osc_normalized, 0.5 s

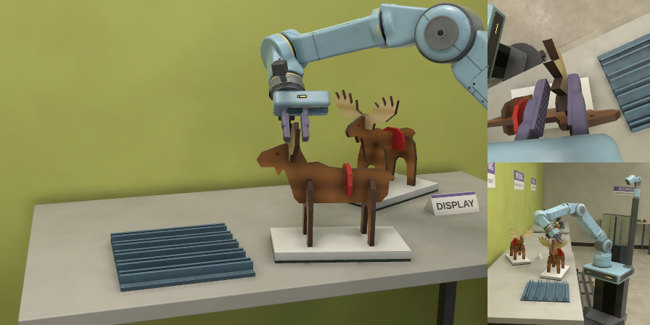R 609 -18 245, -28 65 -71, 92 40 0, 22. Base. Camera 254 1091 478, 36 -90 -24, -93 -37 0

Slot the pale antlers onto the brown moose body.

[-0.066, -0.206, 0.523, 0.000, 0.000, 0.000, 0.38, 0.000, 0.000, 0.000]
